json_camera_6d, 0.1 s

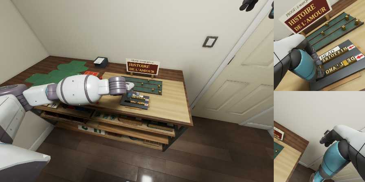R 395 -269 307, 0 68 74, 20 -72 66, 119, tips 21 -14 152, 30 130 154, 6 130 155. L -49 45 700, 1 67 74, -18 73 -66, 2, tips 21 -43 153, 24 -75 155, 9 -56 78. Base. Head 12 47. Camera 627, 0 -68 -74
{"right": {"position": [0.395, -0.269, 0.307], "rotation": [-0.980, -0.148, 0.134, 0.200, -0.721, 0.663], "gripper": 0.119, "thumb": [0.021, -0.014, 0.152], "index": [0.030, 0.130, 0.154], "middle": [0.006, 0.130, 0.155]}, "left": {"position": [-0.049, 0.045, 0.700], "rotation": [0.983, 0.129, -0.130, -0.183, 0.731, -0.657], "gripper": 0.002, "thumb": [0.021, -0.043, 0.153], "index": [0.024, -0.075, 0.155], "middle": [0.009, -0.056, 0.078]}, "base": [0.000, 0.000, 0.000], "head": [0.203, 0.826]}

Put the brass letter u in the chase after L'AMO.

{"right": {"position": [0.396, -0.269, 0.308], "rotation": [-0.980, -0.148, 0.134, 0.200, -0.721, 0.664], "gripper": 0.119, "thumb": [0.021, -0.014, 0.152], "index": [0.030, 0.130, 0.154], "middle": [0.006, 0.130, 0.155]}, "left": {"position": [-0.056, 0.052, 0.698], "rotation": [0.986, 0.116, -0.119, -0.166, 0.727, -0.666], "gripper": 0.000, "thumb": [0.022, -0.055, 0.150], "index": [0.026, -0.063, 0.151], "middle": [0.009, -0.056, 0.078]}, "base": [0.000, 0.000, 0.000], "head": [0.203, 0.826]}
